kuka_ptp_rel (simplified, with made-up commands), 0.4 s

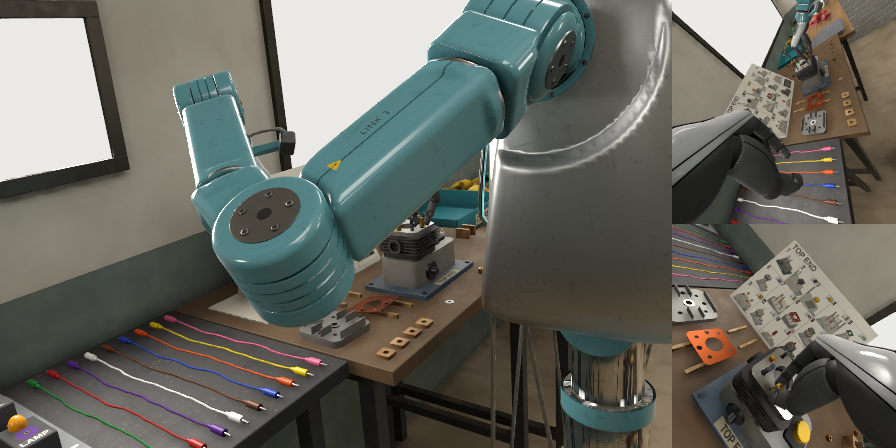R joints 37 61 -55 119 36 -58 43, 442 -251 157, 2 0 -100, 97 26 2, 0, tips 16 36 124, 16 56 125, 6 45 62. L joints 25 59 -12 122 81 -79 -17, 392 269 274, 0 0 -100, -57 82 0, 15, tips 15 -26 124, 16 -67 126, 7 -43 74. Torso joints 449. Base. Camera -189 807 498, 61 -74 -26, -79 -61 -10

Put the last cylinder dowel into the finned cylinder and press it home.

R: PTP_REL {A1 -0.39, A2 -0.52, A3 -0.24, A4 -0.74, A5 -0.65, A6 0.50, A7 -0.03}
L: PTP_REL {A1 0.09, A2 -0.06, A3 -0.07, A4 -0.11, A5 -0.02, A6 -0.03, A7 -0.05}
L: GRIP(14.6)
